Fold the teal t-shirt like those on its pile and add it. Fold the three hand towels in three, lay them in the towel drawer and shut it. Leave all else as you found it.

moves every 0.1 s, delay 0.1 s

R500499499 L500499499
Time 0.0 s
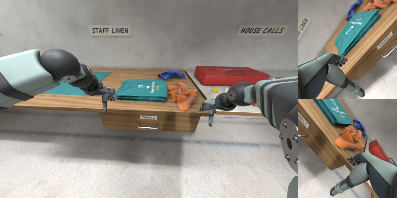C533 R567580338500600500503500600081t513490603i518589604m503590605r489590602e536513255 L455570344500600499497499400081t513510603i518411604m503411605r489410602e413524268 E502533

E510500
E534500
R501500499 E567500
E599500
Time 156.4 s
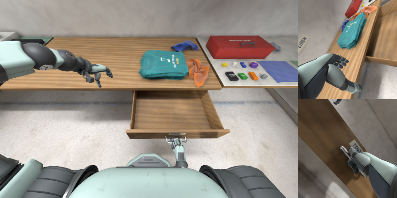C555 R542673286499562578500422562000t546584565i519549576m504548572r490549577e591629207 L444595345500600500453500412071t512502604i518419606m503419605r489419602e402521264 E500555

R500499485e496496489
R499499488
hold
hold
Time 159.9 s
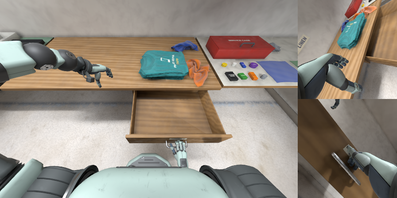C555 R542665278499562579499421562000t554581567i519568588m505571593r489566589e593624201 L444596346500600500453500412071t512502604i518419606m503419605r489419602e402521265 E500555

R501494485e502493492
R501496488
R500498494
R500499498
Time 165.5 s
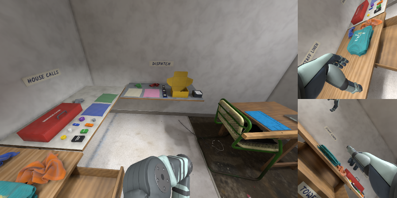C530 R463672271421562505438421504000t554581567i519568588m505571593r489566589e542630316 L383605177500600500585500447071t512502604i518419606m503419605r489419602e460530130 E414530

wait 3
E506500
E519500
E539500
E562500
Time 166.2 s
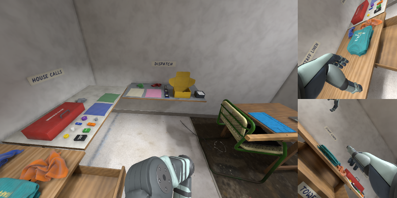C530 R465672272422562508439421506000t554581567i519568588m505571593r489566589e545630314 L381605182500600500583500444071t512502604i518419606m503419605r489419602e457530132 E416530

E585500
E607500
E627500
E644500
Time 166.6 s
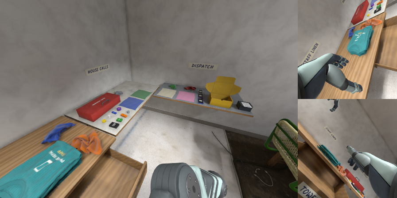C530 R484672282430562536445421528000t554581567i519568588m505571593r489566589e574630292 L373605228500600500557500418071t512502604i518419606m503419605r489419602e426530154 E438530

E659500
E671500
L501500499 E679500
E684500
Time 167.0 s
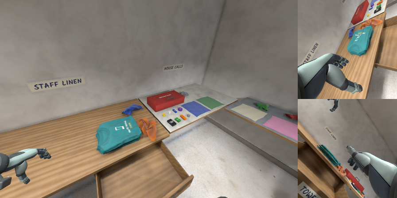C530 R528672278476562575481421559000t554581567i519568588m505571593r489566589e600630222 L412605318500600500482500402071t512502604i518419606m503419605r489419602e397530229 E483530

E686500
E685500
E680500
E672500
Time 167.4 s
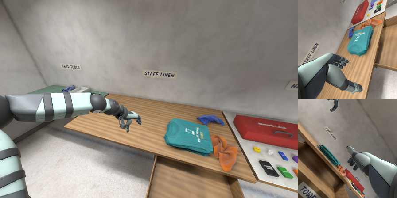C530 R557672243537562570529421555000t554581567i519568588m505571593r489566589e566630152 L504605354500600500417500444071t512502604i518419606m503419605r489419602e430530303 E528530

E660500
E646500
E628500
E609500
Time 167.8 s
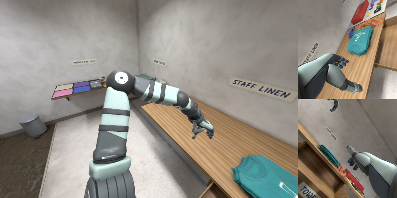C530 R556672205572562533556421526000t554581567i519568588m505571593r489566589e508630128 L582605326500600500400500507071t512502604i518419606m503419605r489419602e491530330 E566530

E587500
L499499499 E564500
E539500
hold
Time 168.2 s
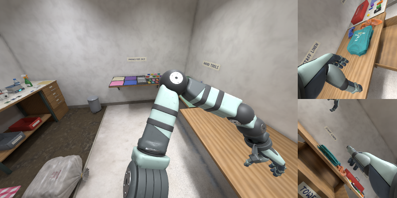C530 R547672190578562510561421508000t554581567i519568588m505571593r489566589e478630130 L608605297500600500407500536071t512502604i518419606m503419605r489419602e523530328 E583530

hold
hold
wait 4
Rt503496502i500501503
Rt510476515i500506511m499503503r500501502
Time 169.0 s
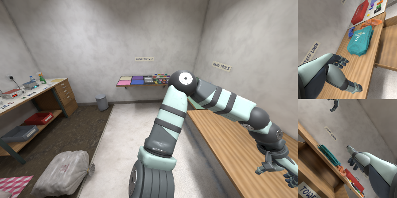C530 R545672188578562506561421505000t554581567i519568588m505571593r489566589e474630132 L611605292500600500408500540071t512502604i518419606m503419605r489419602e527530327 E586530

Rt502450531i499516516m499507507r500508508
Rt475429534i499520511m499512509r500516511
Rt455435523i499513504m500512507r501520509
Rt457454507m500508504r501513505
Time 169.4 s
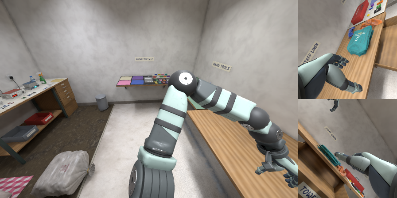C530 R545672188578562506561421505048t549524602i518588604m504581602r489579599e474630132 L611605292500600500408500540071t512502604i518419606m503419605r489419602e527530327 E586530

Rt476476498m500505502
Rm500504501r500503500
Rt495496499r500502500
hold
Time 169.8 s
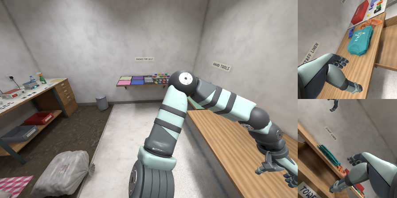C530 R545672188578562506561421505081t516491604i518589604m504588605r490589602e474630132 L611605292500600500408500540071t512502604i518419606m503419605r489419602e527530327 E586530

R500500500
R501499501501499499500t499500500
R503499504502498499500
R505498506503497499500
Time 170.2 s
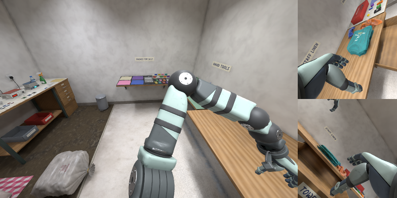C530 R546672188579561507561421505081t513490603i518589604m504590605r490590602e474630132 L611605292500600500408500540071t512502604i518419606m503419605r489419602e527530327 E586530

R507498509504496498500
R509497512505494498500
R511496514505492498500
R513495516506491498500
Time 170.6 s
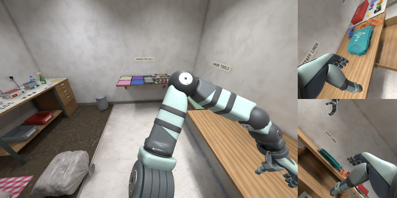C530 R549671193579559515559419504081t513490603i518589604m504590605r490590602e477632131 L611605292500600500408500540071t512502604i518419606m503419605r489419602e527530327 E586530

R514494518507490497500e521507495
R514493520507489497500e524507494
R515492521507487497500e525506494
R515491523507486498500e526504493
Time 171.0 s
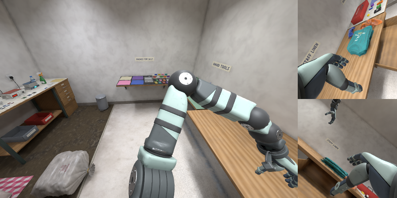C530 R555669201578554532555417505081t513490603i518589604m504590605r490590602e485635129 L611605292500600500408500540071t512502604i518419606m503419605r489419602e527530327 E586530

R514490523507485498500e528503493
R513489524506483498500e531502492
R512489523505482498500e533500491
R510489523504482499500e534498492
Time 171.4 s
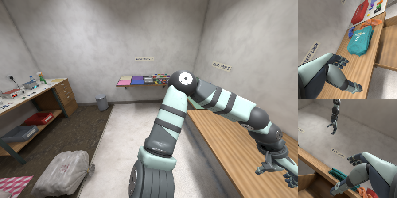C530 R561664212570547554551414509081t513490603i518589604m504590605r490590602e497636126 L611605292500600500408500540071t512502604i518419606m503419605r489419602e527530327 E586530

R509490521503482500500e534495492
R509491519501481500500e535492491
R507492517499480500500e535489491
R506494514497481501500e535487491
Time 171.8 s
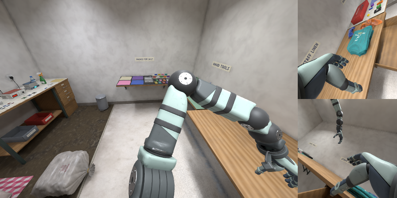C530 R565660222553544573547414518081t513490603i518589604m504590605r490590602e512635123 L611605292500600500408500540071t512502604i518419606m503419605r489419602e527530327 E586530

R506495510495482502500e534484491
R506497506493482502500e533480490
R507499502492483503500e531477490
R508500497490485504500e528475491
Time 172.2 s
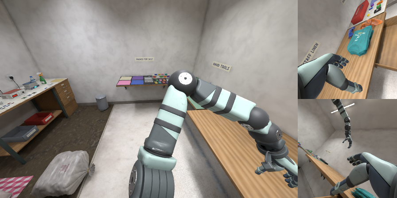C530 R567659227530550581541417537081t513490603i518589604m504590605r490590602e526628119 L611605292500600500408500540071t512502604i518419606m503419605r489419602e527530327 E586530

R509501493488487504500e525472490
R511502488486489504500e523470490
R513502483485492504500e519469490
R515501479484494504500e514469490
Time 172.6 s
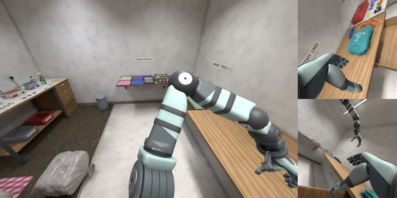C530 R572660223510568573536429561081t513490603i518589604m504590605r490590602e539613114 L611605292500600500408500540071t512502604i518419606m503419605r489419602e527530328 E586530

R516500475483496504500e511468491
R517499471483499504500e507468491
R519497467483502505500e503469491
R520495465483503505500e500472492
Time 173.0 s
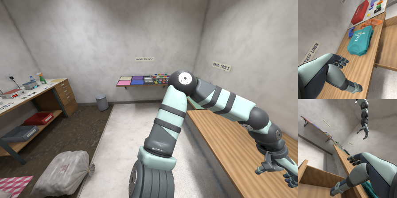C530 R578661213503582557537446576081t513490603i518589604m504590605r490590602e541603111 L610605292500600500408500540071t512502604i518419606m503419605r489419602e526530328 E586530

R519493463483505504500e497473492
R519490462484508503500e494473492
R518488461486510503500e491478493
R517486461487511503500e491480494
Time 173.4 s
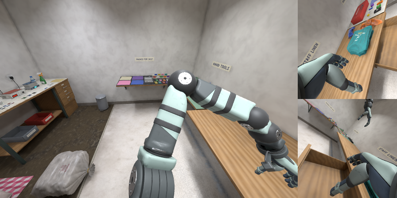C530 R587659197501594535546469583081t513490603i518589604m504590605r490590602e540590107 L610605292500600500408500540071t512502604i518419606m503419605r489419602e526530328 E586530

R514485461488511503500e489483494
R513484462489512503500e489486494
R511483463490513502500e487489494
R509483465491514502500e487492495
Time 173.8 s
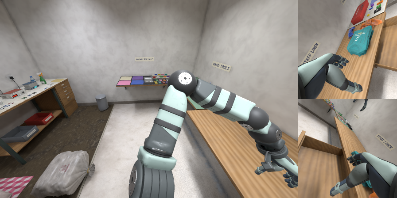C530 R594652177501599516563487576081t513490603i518589604m504590605r490590602e532582103 L610605292500600500408500540071t512502604i518419606m503419605r489419602e527530328 E586530

R506483468493514502500e487493496 Le502501500
R504483470494513501500e486496497
R503484472494513501500e488499497
R502485473495513501500e489500498
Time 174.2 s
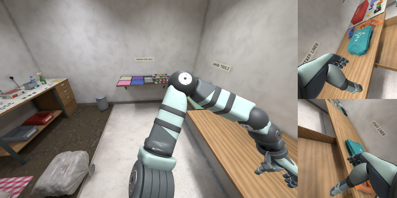C530 R597646164501600507576495565081t513490603i518589604m504590605r490590602e527581102 L610605292500600500408500540071t512502604i518419606m503419605r489419602e527530328 E586530

R501485476497512501500e490500498
R499487479498511500500
R499488481498511500500
R498489484498510500500
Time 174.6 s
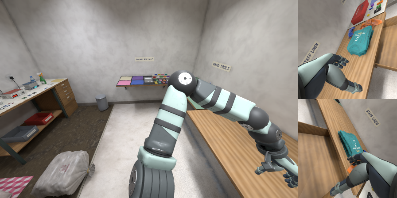C530 R598640154500600502587499550081t513490603i518589604m504590605r490590602e522581101 L611605292500600500408500540071t512502604i518419606m503419605r489419602e527530328 E586530

R498490486499508500500e495503500
R498491488499507500500e497506500 Le501501499
R498492489499507500500e497505500
R498492491499507500500e497504500
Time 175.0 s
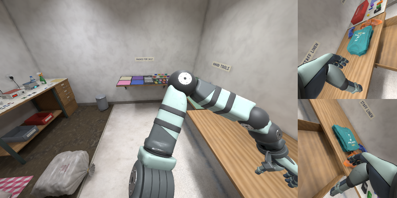C530 R597636147500600500592500539081t513490603i518589604m504590605r490590602e519582100 L611605292500600500408500540071t512502604i518419606m503419605r489419602e527530328 E586530

R497494493500506500500e498504501
R498495494500504500500e498503500
R499496495500503500500e499502500
R498497497500503500500e501502501
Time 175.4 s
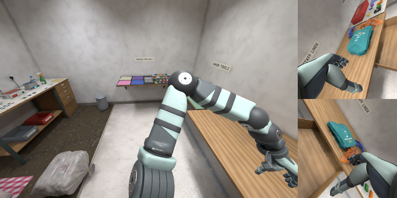C530 R597633143500600500595500530081t513490603i518589604m504590605r490590602e517585100 L611605292500600500408500540071t512502604i518419606m503419605r489419602e527530328 E586530

hold
R499499500
hold
R499499500
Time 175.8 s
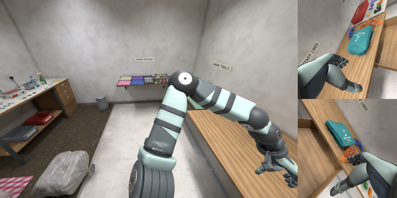C530 R597633142500600500596500528081t513490603i518589604m504590605r490590602e517586100 L611605292500600500408500540071t512502604i518419606m503419605r489419602e527530328 E586530

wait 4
R498499501
hold
hold
hold
B500500502
R499499501 B500500506
B500500513
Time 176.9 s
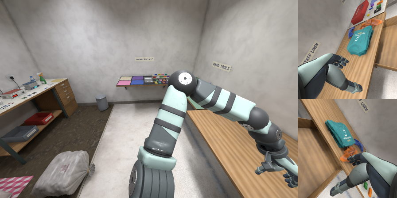C530 R597633143500600500596500528081t513490603i518589604m504590605r490590602e517586100 L611605292500600500408500540071t512502604i518419606m503419605r489419602e527530328 E586530

B500500520
B500500528
B500500534
B500500541
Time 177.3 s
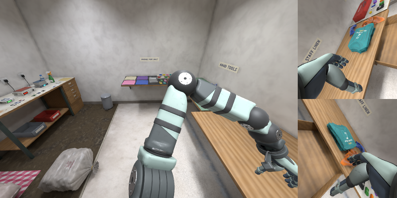C530 R597633143500600500596500528081t513490603i518589604m504590605r490590602e519586101 L611605292500600500408500540071t512502604i518419606m503419605r489419602e525530329 E586530

B500500546
B500500553
B500500558
B500500563
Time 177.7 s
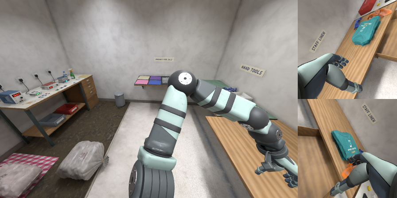C530 R597633143500600500596500528081t513490603i518589604m504590605r490590602e517585100 L611605292500600500408500540071t512502604i518419606m503419605r489419602e527530328 E586530

B500500567
B500500572
B500500575
B500500578
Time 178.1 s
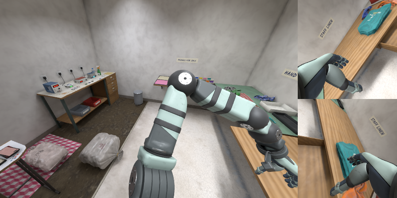C530 R597633143500600500596500528081t513490603i518589604m504590605r490590602e517585100 L610605292500600500408500540071t512502604i518419606m503419605r489419602e527530328 E586530

B500500580
B500500584
B500500584
B500500584
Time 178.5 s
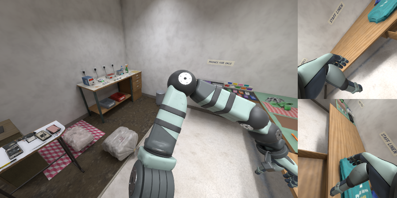C530 R597633143500600500596500528081t513490603i518589604m504590605r490590602e517585100 L610605292500600500408500540071t512502604i518419606m503419605r489419602e526530328 E586530

B500500585
B500500585
B500500584
B500500582
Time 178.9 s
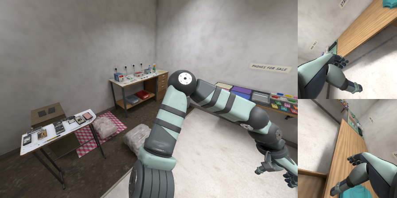C530 R597633143500600500596500528081t513490603i518589604m504590605r490590602e521585101 L610605292500600500408500540071t512502604i518419606m503419605r489419602e523530329 E586530

B500500580
B500500578
B500500575
B500500571
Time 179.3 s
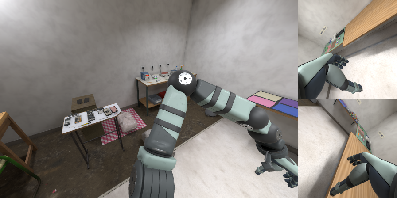C530 R597633143500600500596500528081t513490603i518589604m504590605r490590602e517585100 L610605292500600500408500540071t512502604i518419606m503419605r489419602e526530328 E586530

B500500566
B500500562
B500500556
B500500550
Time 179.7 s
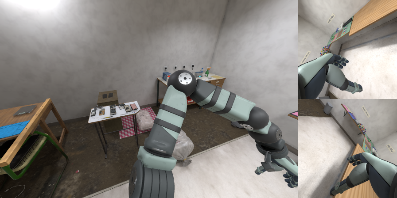C530 R597633143500600500596500528081t513490603i518589604m504590605r490590602e517585100 L610605292500600500408500540071t512502604i518419606m503419605r489419602e527530328 E586530

B500500544
B500500539
B500500533
B500500526
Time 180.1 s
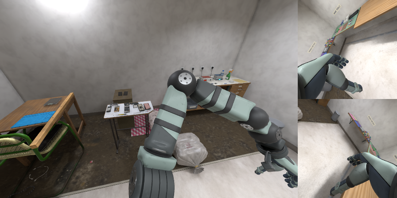C530 R597633143500600500596500528081t513490603i518589604m504590605r490590602e517585100 L611605292500600500408500540071t512502604i518419606m503419605r489419602e527530328 E586530

B500500518
B500500511
hold
hold
